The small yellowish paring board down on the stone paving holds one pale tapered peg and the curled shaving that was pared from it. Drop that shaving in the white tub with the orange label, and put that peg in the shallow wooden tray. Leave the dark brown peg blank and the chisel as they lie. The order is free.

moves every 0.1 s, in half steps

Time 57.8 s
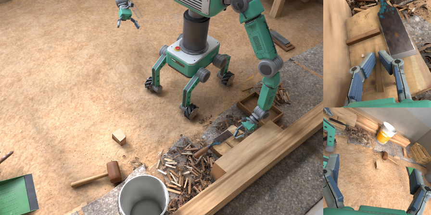C551 R444771631526531408413467464116e416679716 L613873489435565461449500586008e641754523

L496442506500500502500
L494442506
L494452508
L496472504
hold
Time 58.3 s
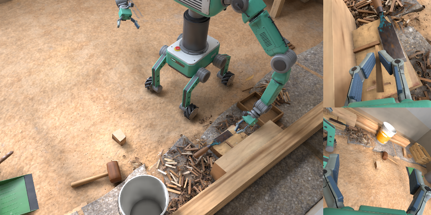C551 R444771631526531408413467464116e416679717 L612861490435565461449500586008e651741518

hold
L500498502
L502494506
L510482526500496500500
L520472546500490500500
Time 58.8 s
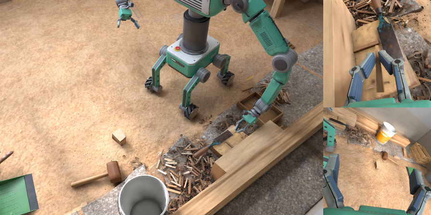C551 R444771631526531409413467464116e416679717 L612859492435565460448500585008e652740518

L537474560500478500500
L551484562502468500500
L557494559502462500500
L556498553500462500500
L552500550500462500500e522510538
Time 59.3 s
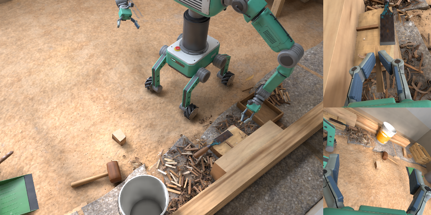C551 R444771631526531408413467464116e416679717 L625856508448565445426499568008e660737524

L552500548502460500500
L550500544502460500500
L550498542500462500500
L546500542500462500500
L546500542502462500500
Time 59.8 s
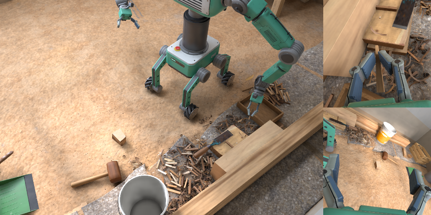C551 R444771631526531408413467464116e416679716 L638856520471566431407498538008e664740532

L546500542502462498500
L548500542502462498500e510508534
L546500542502462500500e510508536
L548500544502460500500
L548502544502460500500
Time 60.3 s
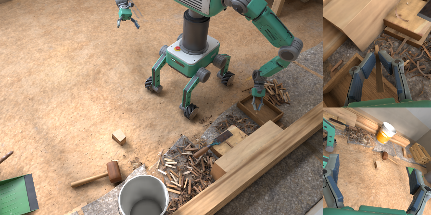C551 R444771631526531408413467464116e416679716 L651856531497568427400498503008e666742541

L548506546502462500500
L550516544500462498500
L548526544502462498500
L544540540502462500500
L536554534502462500500
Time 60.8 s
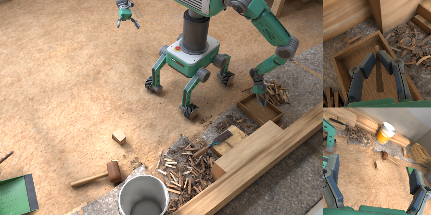C551 R444771631526531408413467464116e416679716 L663862543522569431405499468008e665747550

L526572526502464498500e464552552
L518582516502468498500e450560552
L508578508502480500500e440558543
L500568502
L498554500
